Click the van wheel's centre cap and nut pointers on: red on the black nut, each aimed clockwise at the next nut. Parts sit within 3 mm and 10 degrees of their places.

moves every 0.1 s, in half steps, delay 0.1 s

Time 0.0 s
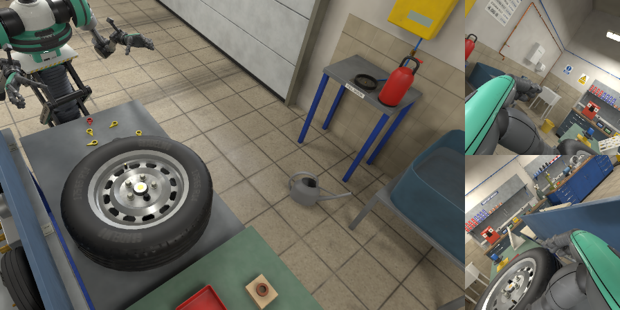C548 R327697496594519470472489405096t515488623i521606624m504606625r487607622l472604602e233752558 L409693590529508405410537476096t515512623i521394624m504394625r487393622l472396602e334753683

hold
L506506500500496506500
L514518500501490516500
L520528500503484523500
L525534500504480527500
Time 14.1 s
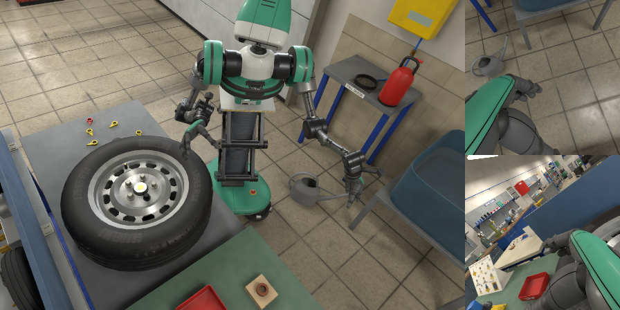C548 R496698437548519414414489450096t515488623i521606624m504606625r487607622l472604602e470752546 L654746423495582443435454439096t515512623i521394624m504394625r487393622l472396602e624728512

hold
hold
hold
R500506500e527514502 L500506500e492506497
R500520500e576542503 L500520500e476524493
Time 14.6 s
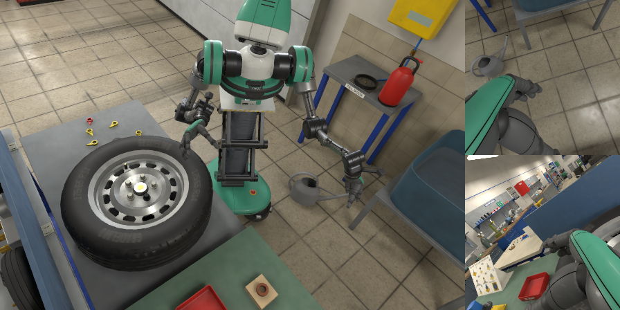C548 R496698437548519414414489450096t515488623i521606624m504606625r487607622l472604602e470752546 L654745423495582443435454439096t515512623i521394624m504394625r487393622l472396602e624728511

R501540499e609560502 L500540500e466546488
R500552497e613564501 L499552499e465556487
R500552497e603556499 L500552497501500499500e465558487
R500544500500500500500e593546495 L499544499e466552486
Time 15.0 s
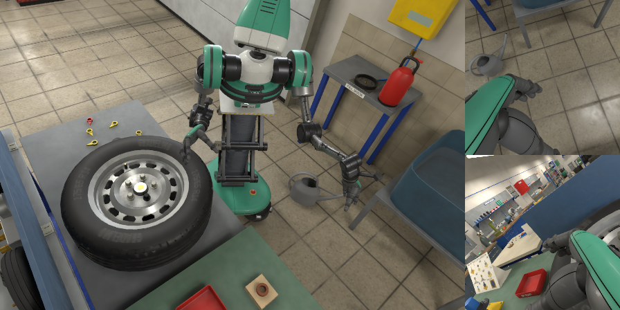C548 R496705437548519414414489449096t515488623i521606624m504606625r487607622l472604602e489763548 L654753423495582444435454439096t515512623i521394624m504394625r487393622l472396602e618736510

R500532503e584538485 L499528501e468546484
Re575520482 L499508501497500500500e470528484
R500500503 Le480508491
Re520494497
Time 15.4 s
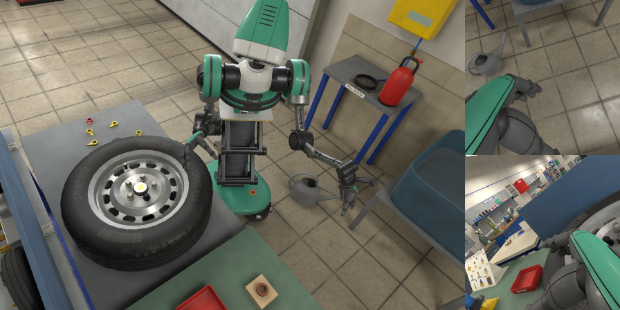C548 R496713437548519415415489449096t515488623i521606624m504606625r487607622l472604602e507771546 L654760423494582444435454439096t515512623i521394624m504394625r487393622l472396602e611746507

L500500503
hold
hold
Rm500497500
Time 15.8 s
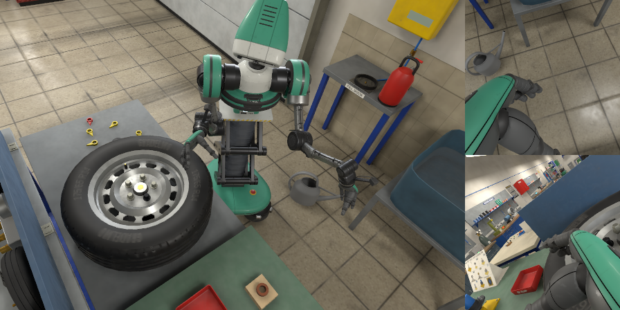C548 R496712437548519414414489449096t515488623i521606624m504606625r487607622l472604602e510770545 L654760423495582443435454440096t515512623i521394624m504394625r487393622l472396602e610746506

Ri498500500m500480498r500487501l500497502
Ri496500500m500453483r500460494l502476507
Ri495500500m502445459r502439468l506444494
Rm503461454r503450451l507440465
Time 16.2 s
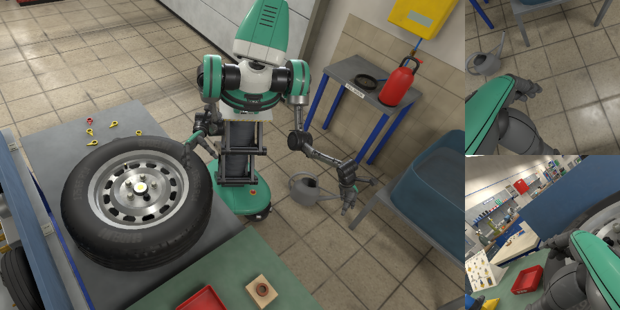C548 R496712437548519414414489449091t515488623i519606624m504582622r487589622l472597606e510771545 L654760423495582443435454440096t515512623i521394624m504394625r487393622l472396602e610746506

Ri498500500m502485468r502476457l504463454
Rr501495479l501491465
Rm500500496
Rt500501500i500499500r500501494l501501495
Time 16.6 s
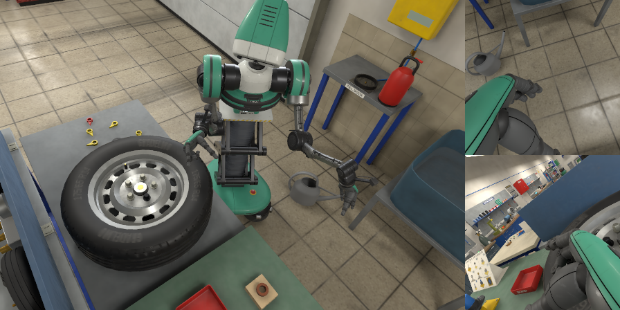C548 R496712437548519414414489449071t515488623i516605624m506543576r490539572l478538565e510771546 L654760423495582443435454440096t515512623i521394624m504394625r487393622l472396602e610746506

R480496500t500505501i500496501r500501495e466506494
R453490501t500505501i500496501e421510488
R425492507503502500500t500504501i500497501e381508493
R404500516506502503500e357498512
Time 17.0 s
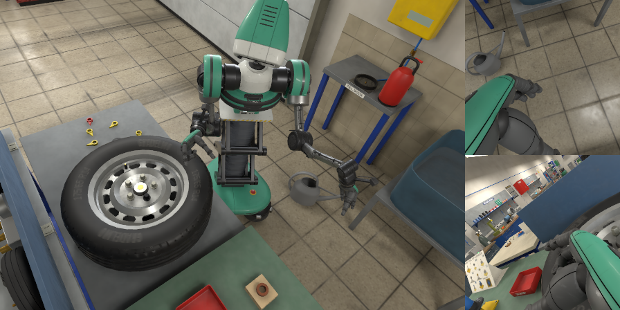C548 R492711437548519414414489449066t515492624i516602625m506544574r490540566l479539560e502772544 L654760423495582443435454440096t515512623i521394624m504394625r487393622l472396602e610746506

R394506515508502503500e360488523
R394506506510504504500e392480516
R394508495510504504500e426480505
R394512487510504504500e442480495
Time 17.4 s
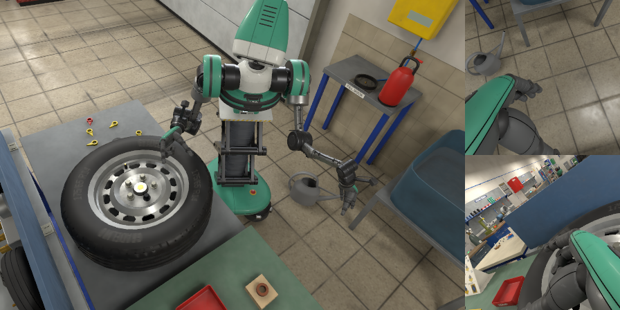C548 R467713438546526415414490451063t515494624i516600625m506544574r490540566l479539560e471768547 L654760423495582443435454440096t515512623i521394624m504394625r487393622l472396602e610746506

R393512488510504504500
R391512495511504506500
R395514513514506506500
R402516532517506506500
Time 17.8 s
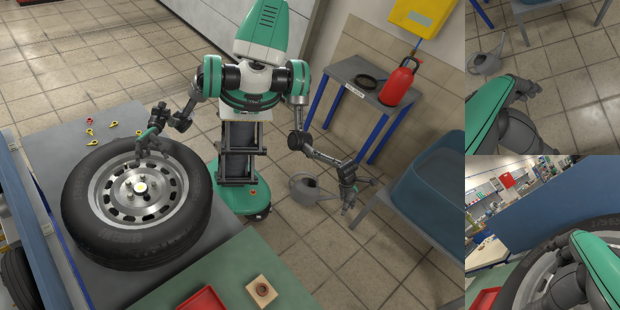C548 R447715436543533416413490451063t515494624i516600625m506544574r490540566l479539560e462765546 L654760423495582443435454440096t515512623i521394624m504394625r487393622l472396602e610746506

R412516553518506507500
R420516567518506507500
R427516577518506507500
R433514583518506507500
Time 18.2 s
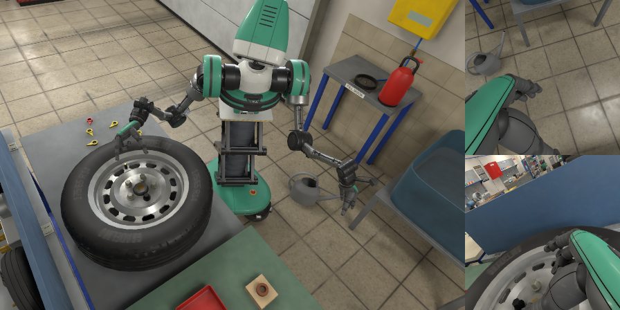C548 R427719446538545419412492454063t515494624i516600625m506544574r490540566l479539560e455761551 L654760423495582443435454440096t515512623i521394624m504394625r487393622l472396602e610746506

R437512587521506507500
R441510589521506507500
R446512590520506506500
R448514593520504506500e494488545
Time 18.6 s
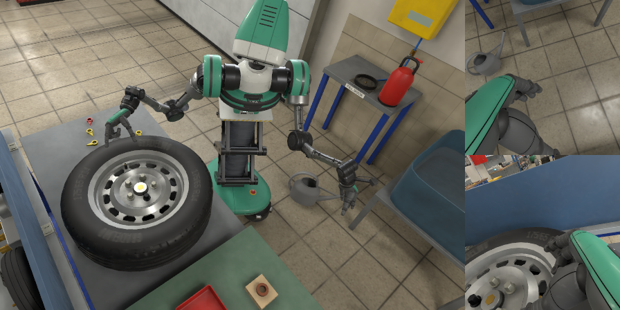C548 R411723467531560426410494457063t515494624i516600625m506544574r490540566l479539560e452759562 L654760423495582443435454440096t515512623i521394624m504394625r487393622l472396602e610746506

R450516594520504506500
R453518594520504506500
R458524594520504506500
R458528594520504506500
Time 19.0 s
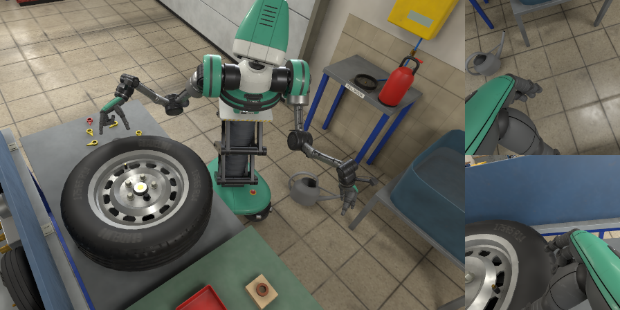C548 R402727485526570433409495459063t515494624i516600625m506544574r490540566l479539560e452757569 L654760423495582443435454440096t515512623i521394624m504394625r487393622l472396602e610746506

R461536592520504506500
R464546589518504504500
R467556583518504504500
R470566578518504504500
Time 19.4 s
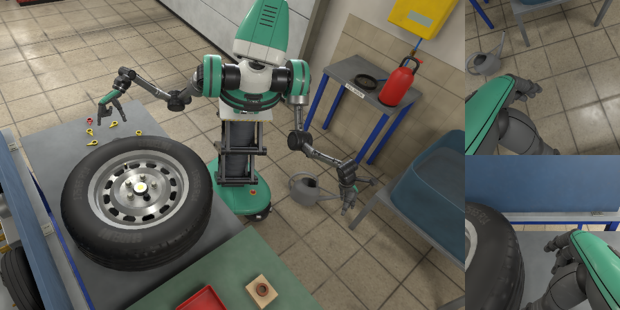C548 R392736507521580444408497462063t515494624i516600625m506544574r490540566l479539560e457757579 L654760423495582443435454440096t515512623i521394624m504394625r487393622l472396602e610746506

R475576569518504504500
R480584562517504506500
R484590555516504504500
R488596545516504504500
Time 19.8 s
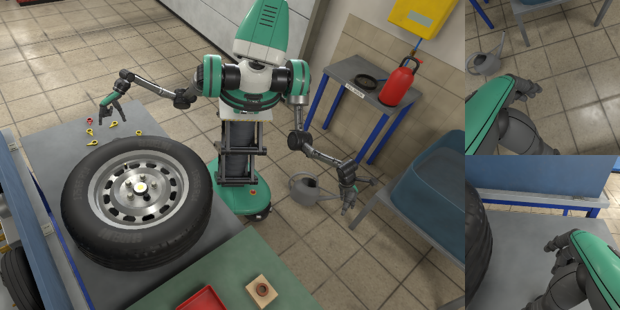C548 R387751520517587453407498464063t515494624i516600625m506544574r490540566l479539560e463759584 L654760423495582443435454440096t515512623i521394624m504394625r487393622l472396602e610746506

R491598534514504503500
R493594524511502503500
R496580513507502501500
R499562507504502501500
